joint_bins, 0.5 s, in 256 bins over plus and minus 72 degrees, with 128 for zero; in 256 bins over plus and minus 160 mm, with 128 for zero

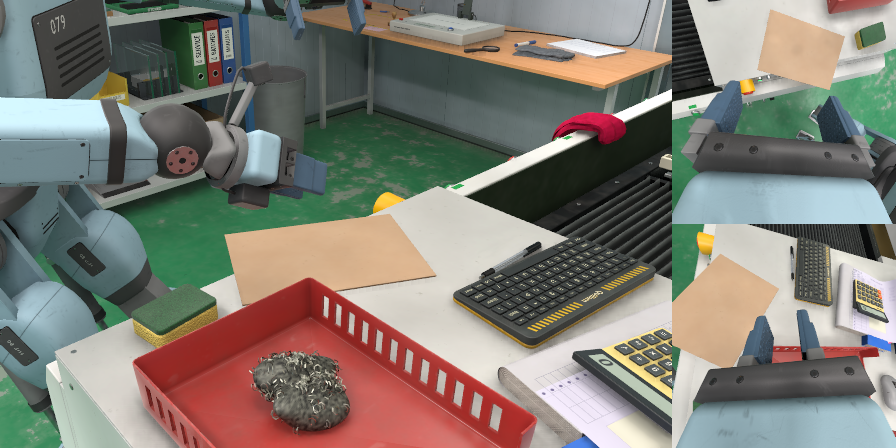R joints 89 86 -100 116 -82 18 -43, 573 -433 206, 73 51 -46, 68 -60 42, 32. L joints 78 18 -64 102 -106 75 13, 580 -58 313, 26 -59 -77, -91 -41 0, 94. Torso joints 393. Camera 644 -1145 527, -4 88 -47, 100 5 0

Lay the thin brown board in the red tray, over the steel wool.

120 116 105 140 146 74 57 87 128 128 128 128 128 128 128 255 126
